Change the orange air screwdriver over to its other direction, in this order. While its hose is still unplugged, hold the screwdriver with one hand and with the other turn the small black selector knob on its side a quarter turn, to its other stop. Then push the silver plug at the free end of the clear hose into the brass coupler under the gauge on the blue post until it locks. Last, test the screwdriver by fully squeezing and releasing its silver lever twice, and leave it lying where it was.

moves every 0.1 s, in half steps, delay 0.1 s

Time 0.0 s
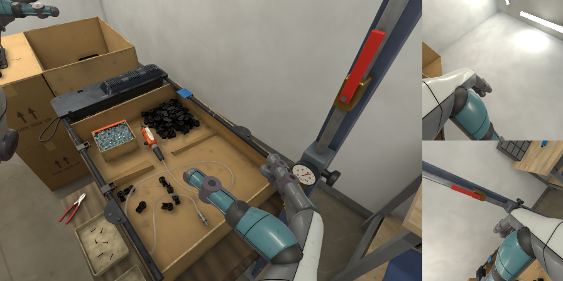C547 R510564295453501588581540543119t521486652i530630654m506630655e531653180 L405541405590496543543512410119t521513652i530370654m506370654e315645385

hold
R498500501498498501500t500503501i500497501m500496500 L503502501t500497501i500503501m500504500
R497502502496492505500t500507501i500493501m500493500 L506504506501500502500t500493501i500507501m500507500
R493502507492486510500t500510501i500490501m500490500 L512508511503500505500t500490501i500510501m500510500
R490504514486478514500t500511500i500490500m500489500 L518514517506502506500t500489500i500510500m500511500
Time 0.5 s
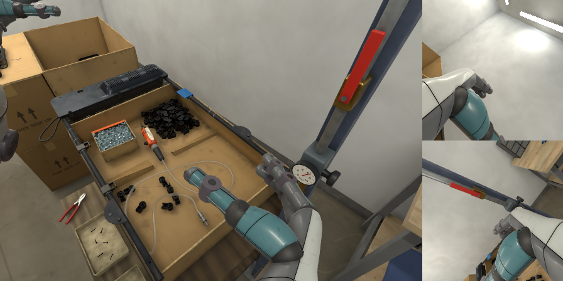C547 R510565295449501586578542545112t521492653i530624655m506625654e531653180 L406541406590497543543513410112t522508653i530376655m506375654e315645385

R485502517483474518500t500510500i500490500m500489500 L522518522507502507500t500490500i500510500m500511500
R482504519483472521500t500510500i500490500m500489500 L526522528508502509500t500490500i500510500m500511500
R482504519483470521500t500510500i500490500m500490500 L532526534509502511500t500490500i500510500m500510500e488516493
R483504518483470521500t500511500i500490500m500489500 L540532538510502512500t500489500i500510500m500511500e487516492
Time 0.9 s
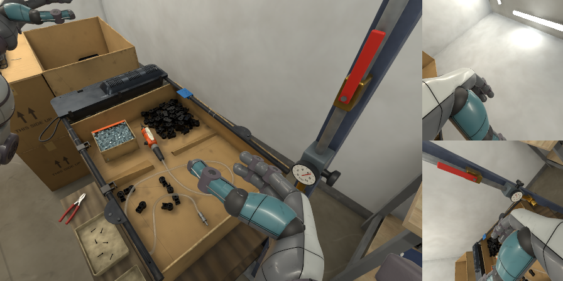C547 R506565299434503575562558553085t521505653i530610655m506611654e532650187 L411546411591500541540520411086t522495653i530390655m506389654e313648384

R482506519482472524500t500511500i500489500m500489500 L542536542514502514500t500489500i500511500m500511500e486518490
R480506520483474525500t500511500i500489500m500489500 L541538545515502516500t500489500i500511500m500511500e489518491
R479506523483474525500t500510500i500489500m500489500 L541540545515504516500t500490500i500511500m500511500e487518492
R479506523482474527500t500509500i500489500m500489500 L541540545514504514500t500491500i500505500m500505500e490514492
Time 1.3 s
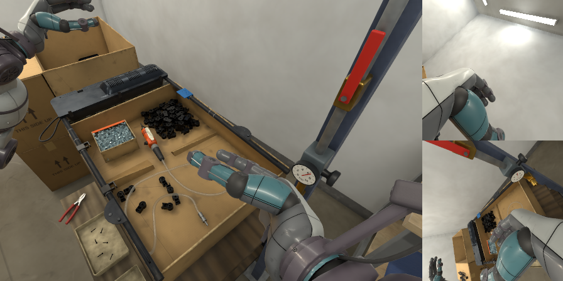C547 R501566302420498560539574555058t521518653i530597655m506597655e533648197 L420553419591506540536533413058t522482653i530403655m506403655e311651383

R479506523482476527500t500509500i500489500m500489500 L540542546513504516500t500493500i500505500m500505500e488512493
R479506523482478527500t500509500i500489500m500489500 L539542544514504517500t500498500i500504500m500504500e491510494
R479508523483478528500t500510500i500489500m500489500 L538542542515504516500t500497500e491508494
R478508522481478529500t500510500i500493500m500495500 L536544543515504516500t500493499i500507499m500503500e492506496
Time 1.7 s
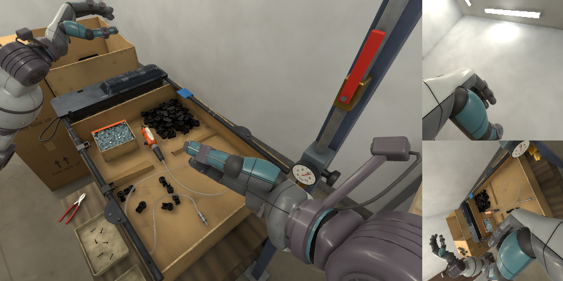C547 R496567306413488547514586549033t521529653i530583655m506583655e532648207 L429562429591514539529546416044t522475653i530410655m506410654e309653381

R478508524481480529500t500510500i500495500m500495500 L534544545515504516500t500499500i500501500m500501500e495506496
R476506525479482530500t500504499i500494499m500497499 L535546546514504517500i500499500e493502497
R476508525478482529500t501514496i500487496m500492498 L534546545515504519500t500502500e492498498
R475510524478482529500t500501500i500500499m500499500 L531546544515504519500e493496500
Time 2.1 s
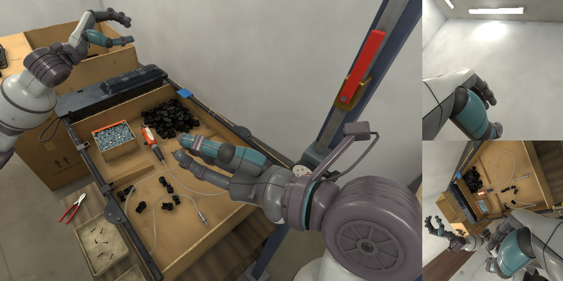C547 R491568311411474537488593536016t522539653i530574655m506576654e530651216 L436572438590521538520558421041t522473653i530412655m506412654e308654381

R476510525479484530500t500505499i500499499m500499500 L529548543515504519500e493494500
R476510525479486530500t499495502i500507502m500503501 L529550543515506519500
R475510524477486530500 L528550542515506519500
R475508524477488530500 L526550543515506519500
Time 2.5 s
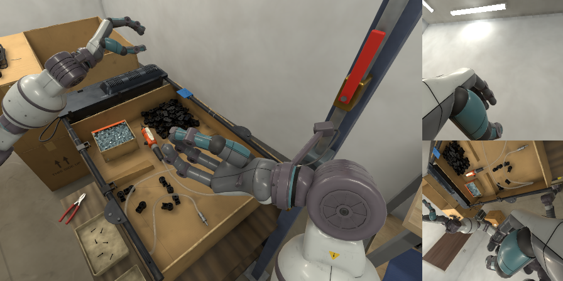C547 R486569316414461533465592518012t521542653i530574654m506575654e528655224 L443583447588530538508569428041t522472653i530411655m506412654e306653381

R475508524477488530500 L525550541513506520500
R473510525475488531500 L522552541513506520500
R473512525474490529500 L518554538513506520500
R473512525474492529500 L517554537512506521500
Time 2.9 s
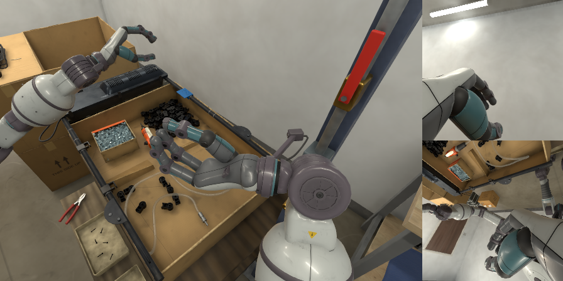C547 R481571321422448534444583498015t521540653i530576654m506576654e525660229 L448594456584538538494576435041t522472653i530411655m506412654e306650381

R475512524474492529500 L514552536512506521500e492466506
R475512524474492529500 L514554536512508521500e492466506
R473512525474494529500 L510556534510508522500e496462508
R473514528473496528500 L509558532508506523500
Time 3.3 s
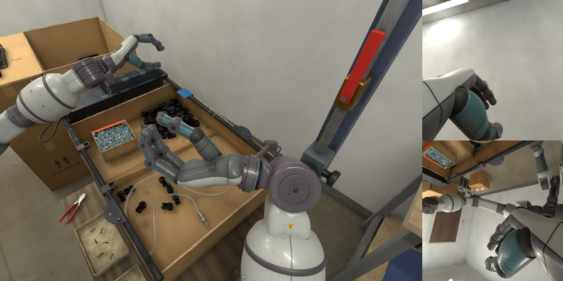C547 R476573327432440541429567480015t521540653i530576654m506576654e521666231 L451607463580548537479579443041t522472653i530411655m506412654e305645383

R473514525470496527500 L505556530508506523500
R475514524471496529500 L506558527508508523500
R473514525471498529500 L502556525507508524500
R472516526472498526500 L499558524505506526500
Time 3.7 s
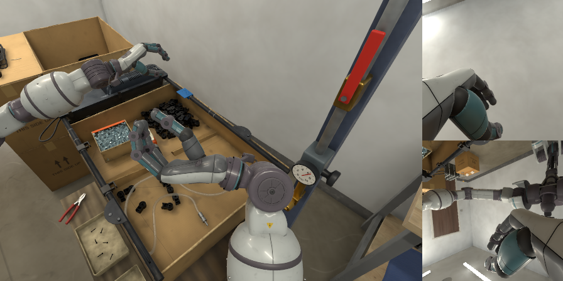C547 R471575333443437553418545466015t521540653i530576655m506576654e518672232 L452619469572558537463578450041t522472653i530411655m506412654e305638384

R473516525470500524500 L494558520504506524500
R472518526469502525500 L492560517502506525500
R473518528469502525500 L491558515500506526500
R473520528469502525500 L489558512499506524500e502468503
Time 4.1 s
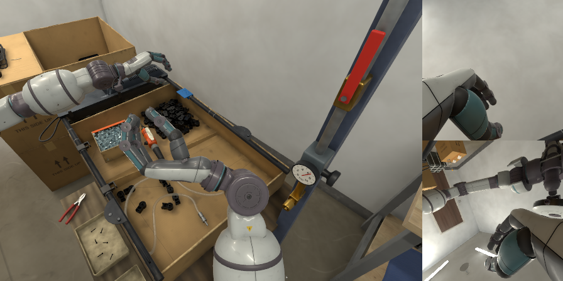C547 R465579339455441567411521459015t521540653i530576655m506576654e516677230 L451632474563569536447571454041t522472653i530411655m506412654e305630385

R474522527468504524500 L487560509498506526500e505476504
R473524528467504522500 L483560507498506526500
R473522528467506522500 L482558502495506525500
R471526529467506522500 L478556500493504526500
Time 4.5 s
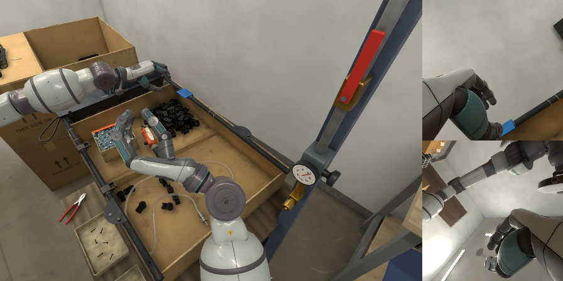C547 R460584346467452581409495460015t521540653i530576655m506576654e516679227 L447645475551580533434560456041t522472653i530411655m506412654e306626386

R471528529467508519500 L476556497492504524500
R472530530467508519500 L474554493490502525500
R470532531466510518500 L472552490489502524500
R470536534466510518500 L471550488488502522500
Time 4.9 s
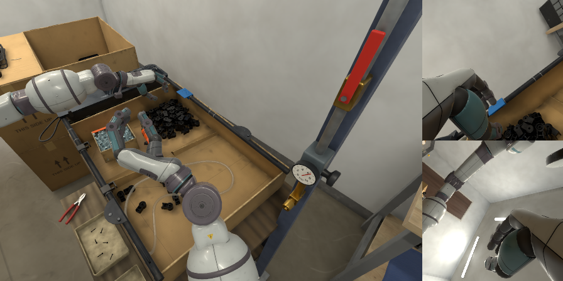C547 R455591353478469592409472469015t521540653i530576655m506576654e519675222 L442658474536589527423545454041t522473653i530411655m506412654e307626386

R470538534465512516500 L468550485487502523500e501490502
R468542535464514514500 L467548483487500523500
R470546534464514514500 L468544480485500522500
R468554535466516513500 L467542479484500520500
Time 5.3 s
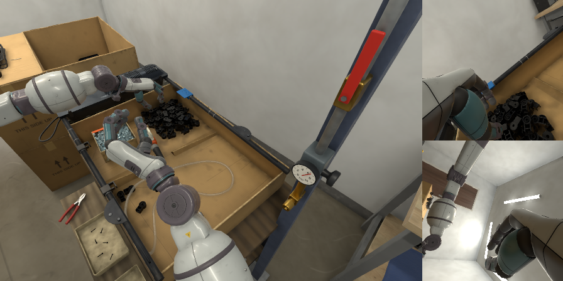C547 R449600361490491599411455487015t521540653i530576655m506576654e527660219 L434668471522596518417528452041t522473653i530411655m506412654e306625386

R468560538464516511500 L469538482483500518500
R469566540465518509500 L473532484486500514500
R470572539466520506500 L477526484489500512500
R470578539466520503500 L481520486491500511500
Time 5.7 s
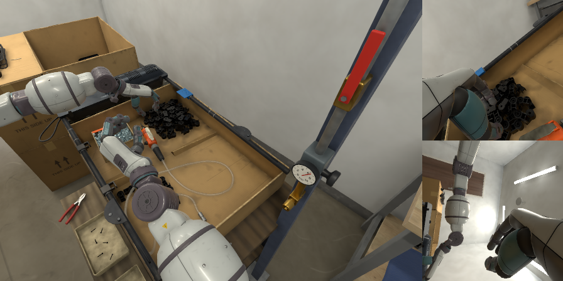C547 R443614369502514599416447509015t521540653i530576655m506576654e533635222 L428676466510599508414513450041t522472653i530411655m506412654e306625386

R477570534472518502500 L485514488491500508500
R483556525480514499500 L490512492494500506500
R490534514487508499500e488450529 L497508495
R496512505e493466514 L501502497498500501500
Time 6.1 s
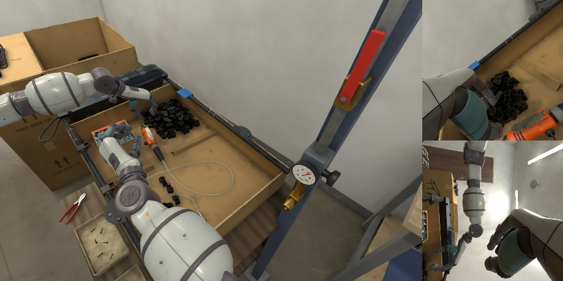C547 R439628375513531594419448528015t521540653i530576655m506576654e531617232 L424679464505600503414506450041t522472653i530411655m506412654e305625385

Re498482504
hold
hold
R500500500 L500500500
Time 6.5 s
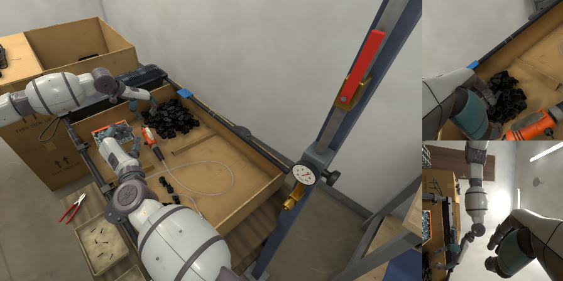C547 R439629376513532594419449529015t521540653i530576655m506576654e530613234 L424679464505600503414505449041t522472653i530411655m506412654e306625386

L499500496
R500500500 L500502478
L500508460500498500500
L499532448
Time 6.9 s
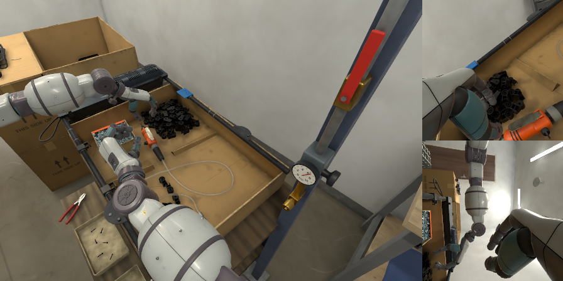C547 R439629376513532594419449529015t521540653i530576655m506576654e530613234 L424680461505600503414506449041t522472653i530411655m506412654e304625385

L499554448e475502490
L500568464
L499564484
L498560494
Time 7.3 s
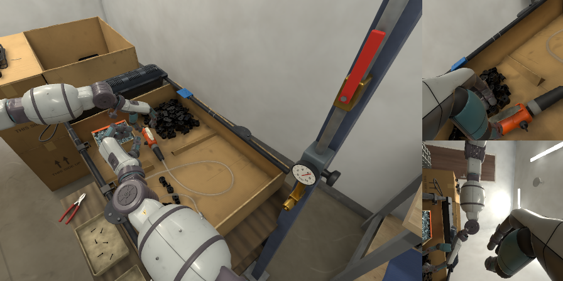C547 R439629376513532594419449529015t521540653i530576655m506576654e530613234 L424691452505600503414505449041t522473653i530411655m506412654e300626383

L501548497
L502538499
L500534500
L500530500
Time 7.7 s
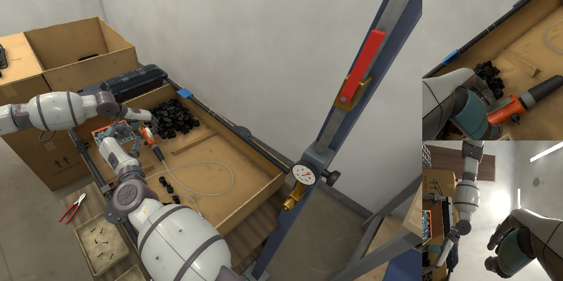C547 R439629376513532594419449529015t521540653i530576655m506576654e530613234 L424700451505600503414505449041t522473653i530411655m506412654e300629383

L500526500
L500520500
L500516500
L497514499
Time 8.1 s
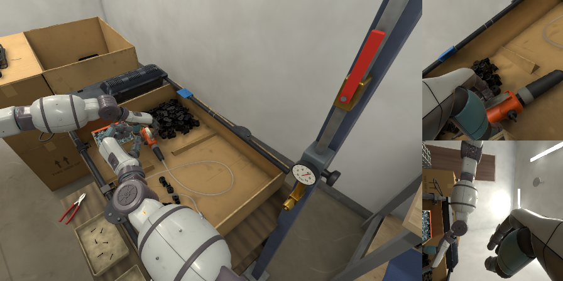C547 R439629376513532594419449529015t521540653i530576655m506576654e530613234 L425704451504600502414505449041t521472653i530411655m506412654e301631383

L497512499t500501501
hold
hold
Lt500498500i500502500m500502500
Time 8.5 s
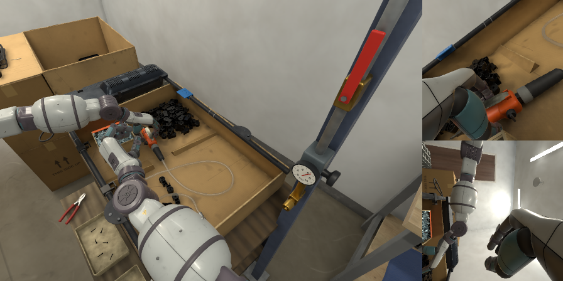C547 R439629376513532594419449529015t521540653i530576655m506576654e530613234 L425705451503600502414504449041t521472654i530411655m506412654e302631384

Lt500494500i500506500m500505500
Lt500498500m500505500
Lt500498500i500501500m500501500
Lt501484496i500509497m500504498
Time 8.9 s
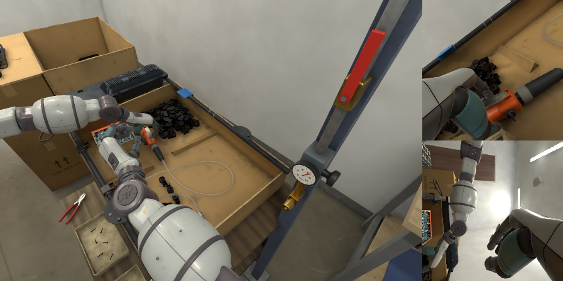C547 R439629376513532594419449529015t521540653i530576655m506576654e530613234 L425705451504600502414505449037t521471654i530414655m506414655e301631384

L497504499t503470491i500518495m500509497
Lt504460485i500525492m500513495
hold
Li499525492m501514495
hold
L497502499502500499500
hold
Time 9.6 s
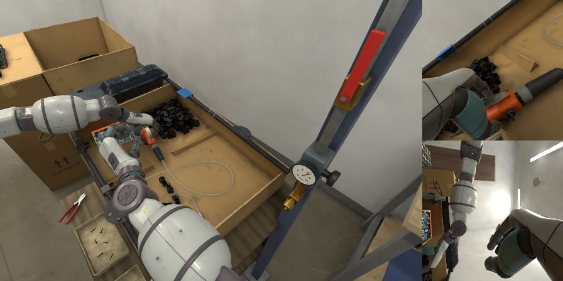C547 R439629376513532594419449529015t521540653i530576655m506576654e530613234 L425706451504600502414504449034t521468653i530415655m506414654e301631384

hold
L497496499
L499488498506500501500
L499474496509500503500
L502456492513498506500
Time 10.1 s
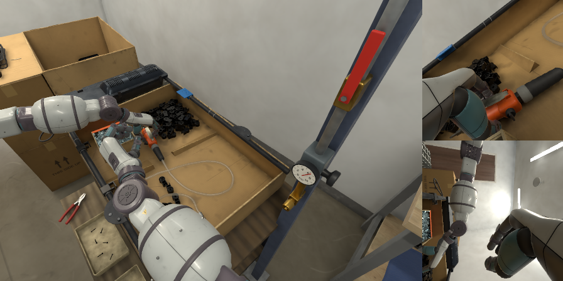C547 R439629376513532594419449529015t521540653i530576655m506576654e530613234 L424705451503600503414504449034t521468653i530415655m506414654e301631384

L507438486517498508500e496476501
L515424478520498513500
L521414470521496517500
L524410460519492521500
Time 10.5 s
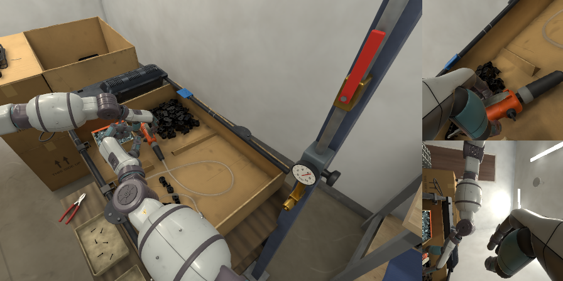C547 R439629376513532594419449529015t521540653i530576655m506576654e530613234 L425695449497599515415505448034t521468653i530415655m506414654e300627383

L527410454515484523500
L529410450513478523500e556472520
L527418454508472523500e568470522
L521428460502468521500e574470521
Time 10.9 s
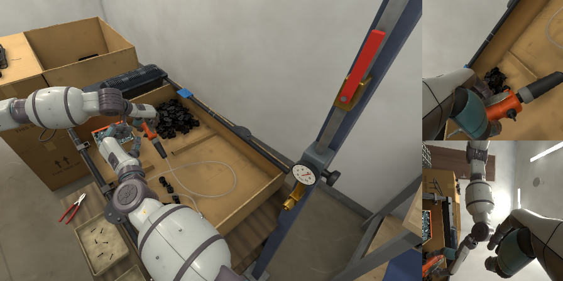C547 R439629376513532594419449529015t521540653i530576655m506576654e530613234 L429678441479594526420499440034t521468653i530415655m506414654e307623386

L516440466496464519500e577474519
L511446473494464516500e575474515
L507454478490464514500e571478513
R500500500 L505454485489462512500e562478510
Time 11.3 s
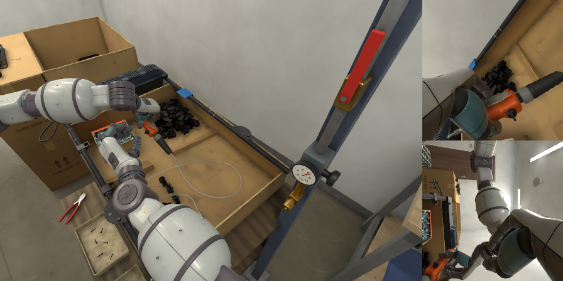C547 R439629376513532594419449529015t521540653i530576655m506576654e530613234 L431666434462590518438489423034t521468653i530415655m506414654e321618390

R498506511 L503460486488462510500e558480507
R499512524 L501462490489464509500e554482505
R499524542 L497466492488464510500e553484504
R498532552 L497470495487466509500e544484502
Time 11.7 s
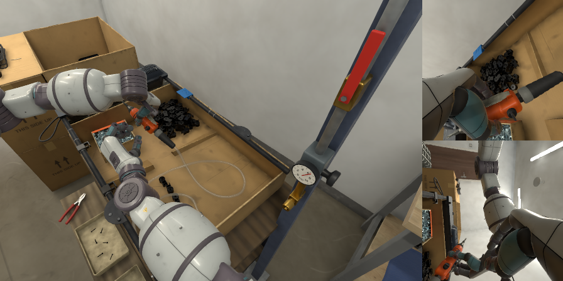C547 R439630378514532594419449529015t521540653i530576655m506576654e530614236 L431658430452588500461479410034t522468653i530414655m506414654e333614391

R497536557 L498476497489474505500e532482501
R497534557 L499482498492482503500e519484500
R497532557 Le512486499
R499532556 L499492498500496500500
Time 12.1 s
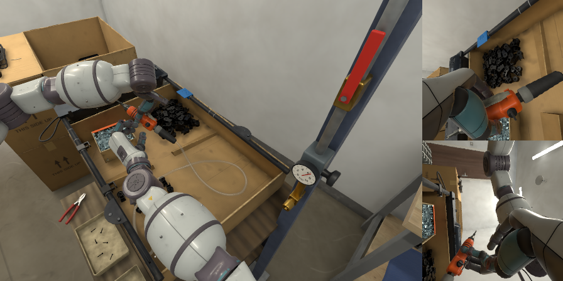C547 R439638390513532594419449529015t521540653i530576655m506576654e526622245 L431654429450585485480471406034t522468653i530414655m506414654e340611391

R500536558 L499496498
R499534556500502500500
R498526544 L502496499499500498500
R499518532
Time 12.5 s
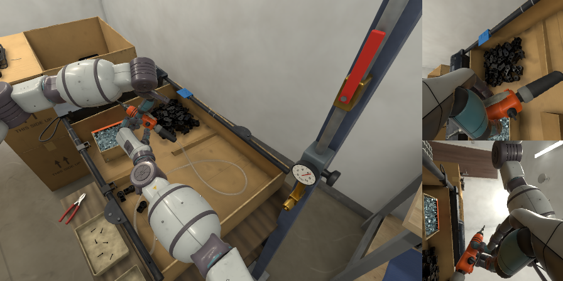C547 R439645403514532594419449529015t521540653i530576655m506576654e521631253 L430654429450585484482471406033t522468653i530414655m506414654e340610391

R500508514
hold
L500494500
hold
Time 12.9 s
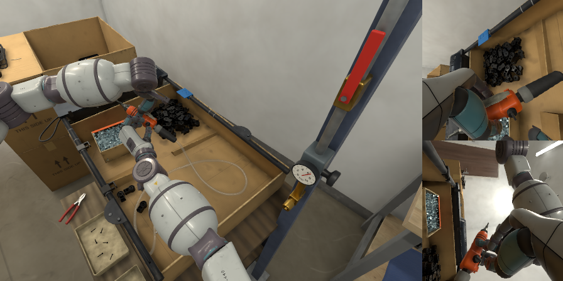C547 R439647407514532594419449530015t521540653i530576655m506576654e519634256 L430653429450585484482471406033t522468653i530414655m506414654e340610391

R500500500
hold
R501500504499498498500
R502500511496494498500
R503502519493492497500
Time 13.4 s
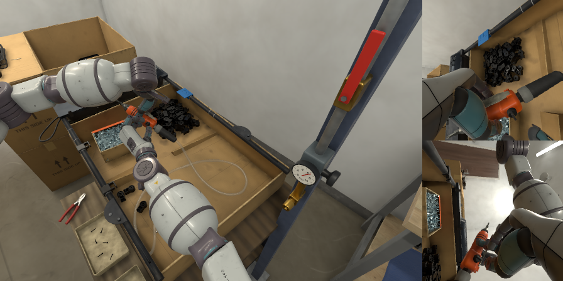C547 R439647408513533594419450529015t521540653i530576655m506576654e519634257 L430653429450585484482471406033t522468653i530414655m506414654e340610391

R502508525492492496500
R502510528493494497500
R499512524496496498500
R500512522 L501496497t503463486i499527491
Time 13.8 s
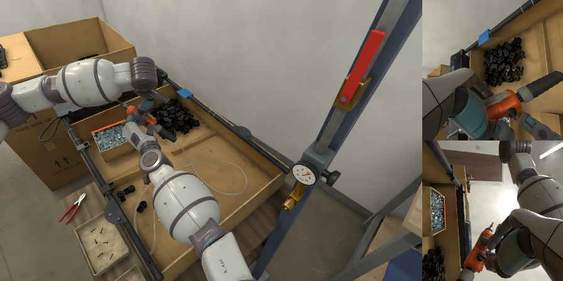C547 R439649413509537593416453527014t521540653i530576655m506574654e517631260 L430653430450585483482471406033t522467653i530414655m506414654e341610391

R503512522
R502510521
R500508519m499508504
R497504514m499510505
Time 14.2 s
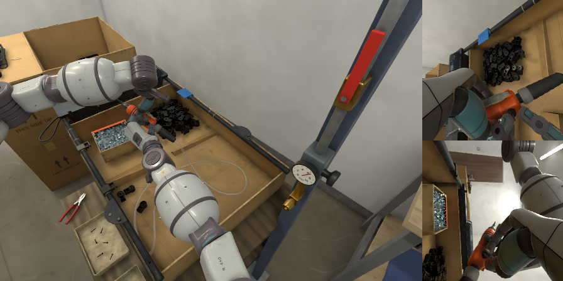C547 R439652416508536593416453526011t521540653i530576655m506568651e516634262 L430653430450585482482470406033t520467653i529414655m506413654e341610391

Rm499512505
Rm499513505 Lt506463486i500526491
Rm499514505
Rm499516505
R496498508t500504500m500502503
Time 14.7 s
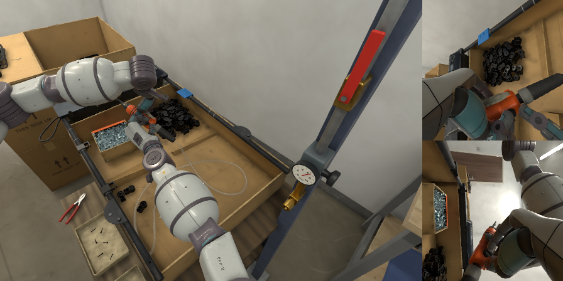C547 R439652416508536593416453526012t521540653i530576655m506570653e515636262 L430653430450585482482470406033t519467653i530414655m506412654e340610391

Rt500506500m500499502
Rm500498501
Rt500505500m500498501
Rt500505500
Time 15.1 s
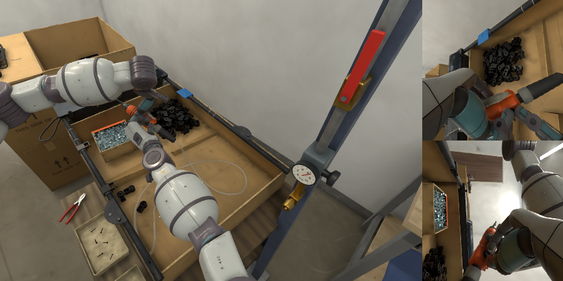C547 R439652416508536593416453526004t521546653i530576655m506563653e515636262 L430653430450585482482470406034t520467653i530414655m506413654e340610391

Rt500505500
Rt501506498i500496499m500502501
Rt501507498i500494499m500501501
R499498503499500498500m500500501
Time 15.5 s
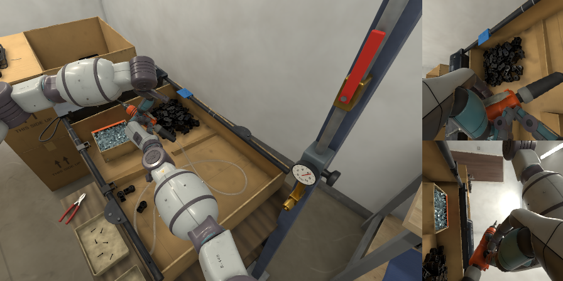C547 R439652417509537593416453527000t521549653i530575654m506561653e515635263 L430653429450585483482470406034t521467653i530413655m506413654e340610391

R499498503498496494500
R499498503500490486500
R499498503501484476500t500507498
R498500501500482471500
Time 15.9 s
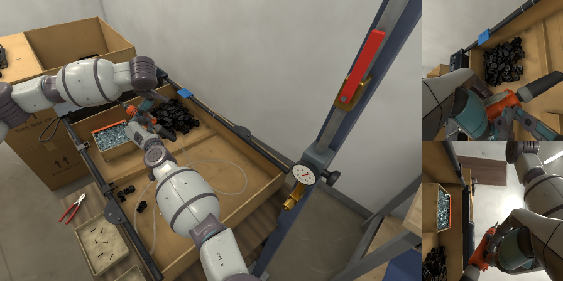C547 R439652417507536593411459522000t522549653i530573654m507560653e515632263 L430653429450585483482471406034t521467653i530413655m506413654e340610391

R497498502501480468500
R497498502502478467500
R498500501502476467500
R498500501501478468500
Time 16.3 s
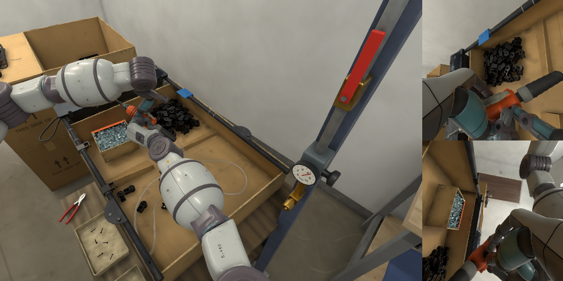C547 R439652417501534594402480508000t522549653i530573654m507560653e515625264 L430653429450585483482471406034t521467653i530413655m506413654e340610391

R498498501500478467500
R497498502501478466500
R497498502501476466500
R498500501502478467500t501507498i500495499m499501500
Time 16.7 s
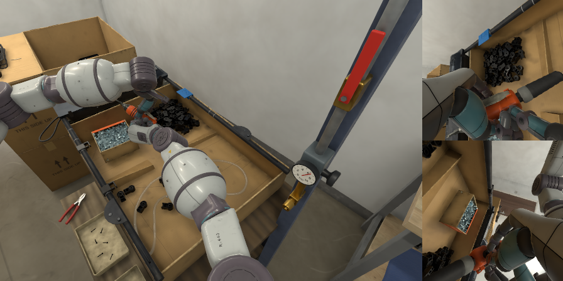C547 R439652417493533594400503492000t521549653i530573654m506560653e513618267 L430654429450585483482471406034t521467653i530413655m506413654e340610391

R498498501502478467500
R498500501502478467500
R497498502500478467500t501509497m500499500
R498500501500478467500t500510497i500495498
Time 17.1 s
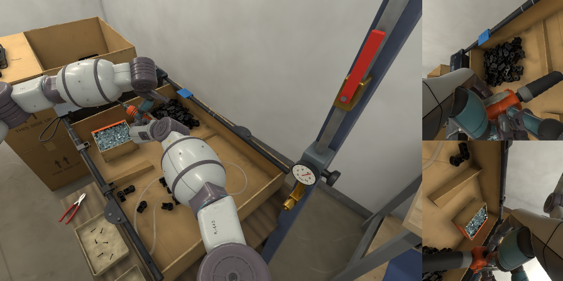C547 R439652417486534593407526476000t522549653i530572655m506561653e511612270 L430654429450585484482471406034t522467653i530413655m506413654e340610391

R498498501502478467500
R498500501502478467500t501511496i499494498m500498499
R499498503502478467500t501512496
R497498502502478467500i500494498
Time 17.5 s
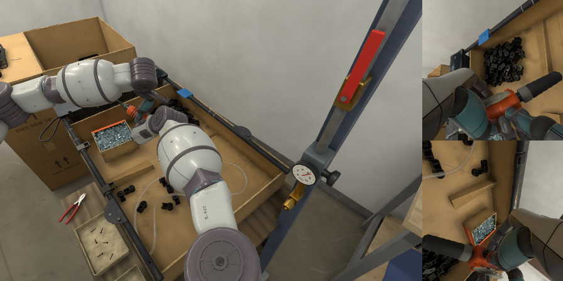C547 R439652417479537590420547462000t522552653i530570654m506560653e507605274 L430654429450585484482471406033t522467653i530413655m506413654e340610391

R497498502502480467500
R497500502501484473500t501512496i500493498m501497499
R497500502501488480500
R498500501499492488500t501513495i499492497
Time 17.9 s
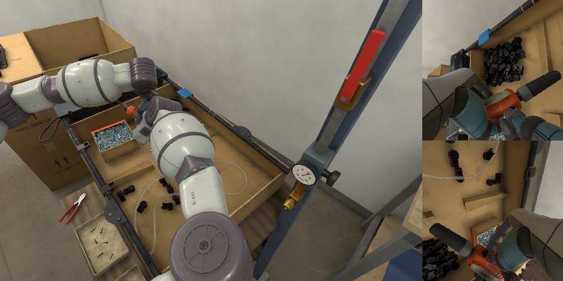C547 R439652417475541588437562453000t522552653i530570654m506560653e502598278 L430654429450585484482471406033t523467653i530413655m506414654e340610391

hold
hold
R496500501502500499500
Lt501463486i500527491m500513496
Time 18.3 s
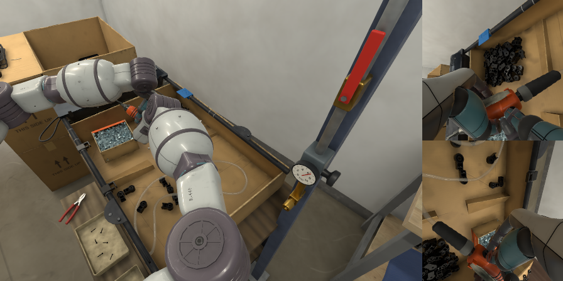C547 R439652417474542587440564451000t522552653i529570654m506560653e500596279 L430654429450585484482471406033t523467653i530413655m506414654e340610391

hold
Rt500507498i500496499m500499499
Rt500501500i500499500m500500501
Rt500499500i500501500m500501500
Rm500501500
Rt500499500i500501500m500502500
